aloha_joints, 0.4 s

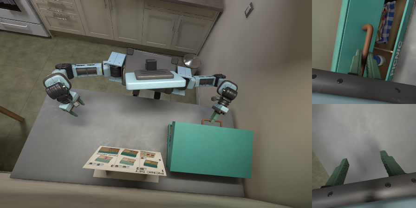R joints 138 71 -65 101 -67 113 -41, 460 -388 185, 3 24 -97, 99 -16 -1, 72. L joints 148 115 -69 127 -67 72 -79, 382 466 213, 75 -29 -59, -63 -4 -78, 12. Torso joints 222. Base. Camera 780 23 1111, -44 6 -90, -14 98 13
[2.588, 2.012, -1.212, 2.209, -1.169, 1.264, -1.383, 0.11, 2.406, 1.236, -1.129, 1.765, -1.175, 1.978, -0.715, 0.66, 0.222, 0.000, 0.000, 0.000]

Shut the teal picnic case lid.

[2.580, 2.102, -1.280, 2.272, -1.169, 1.228, -1.428, 0.07, 2.395, 1.236, -1.122, 1.766, -1.179, 1.977, -0.716, 0.66, 0.223, 0.000, 0.000, 0.000]
